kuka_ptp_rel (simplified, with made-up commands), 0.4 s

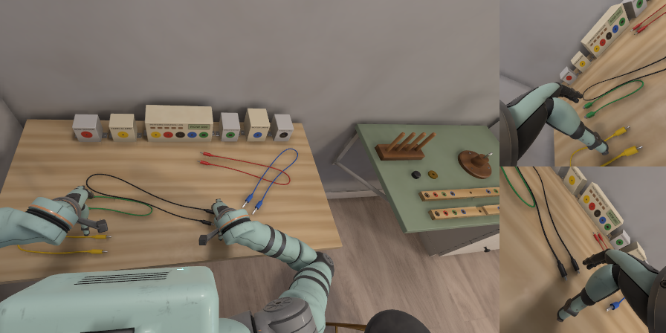R joints 32 46 -25 142 77 -133 106, 406 -193 851, -4 0 -100, 100 0 -4, 81, tips 13 -10 103, 18 89 104, 3 90 105. L joints 86 66 -63 138 94 -111 126, 439 135 951, -1 0 -100, -100 0 1, 81, tips 13 10 103, 18 -89 104, 3 -90 105. Torso joints 185. Base. Camera 92 -63 1653, 51 -28 -81, -23 -96 19

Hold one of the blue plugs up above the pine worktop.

R: PTP_REL {A1 0.70, A2 0.69, A3 0.77, A4 0.35, A5 1.91, A6 -0.43, A7 0.82}
R: SET_thumb({thumb_x 0.0, thumb_y 5.0, thumb_z 1.0})
R: SET_index({index_x 0.0, index_y -5.0, index_z 1.0})
R: SET_middle({middle_x 0.0, middle_y -5.0, middle_z 0.0})
L: PTP_REL {A1 0.50, A2 -1.43, A3 -0.09, A4 -1.80, A5 0.02, A6 0.00, A7 -1.08}
L: SET_thumb({thumb_x 0.0, thumb_y -5.0, thumb_z 1.0})
L: SET_index({index_x 0.0, index_y 5.0, index_z 1.0})
L: SET_middle({middle_x 0.0, middle_y 5.0, middle_z 0.0})
